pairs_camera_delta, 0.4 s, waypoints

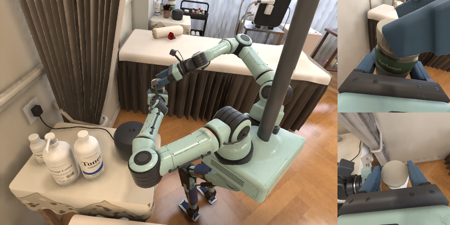R -53 -159 938, -87 35 35, 5 -65 76, 65. L -61 -106 1002, -7 -41 91, 99 4 10, 73. Camera 648, 9 -76 -65

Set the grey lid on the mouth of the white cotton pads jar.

R: position x=+0 y=+0 z=+0 rotation rx=-0.1 ry=+0.0 rz=+0.0 grip=+10 | L: position x=+0 y=+0 z=+0 rotation rx=+0.1 ry=+0.0 rz=+0.0 grip=-10
